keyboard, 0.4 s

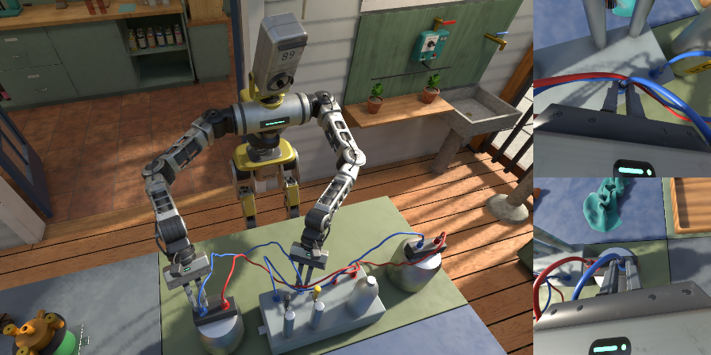R -179 780 300, 29 75 -59, -90 0 -44, 14. L 102 892 401, -21 76 -61, -95 -1 31, 14. Base. Camera 1016, -1 72 70, 100 1 0

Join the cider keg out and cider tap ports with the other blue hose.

R> a1 f18 i1 j1 x14 L> f19 i1 x14
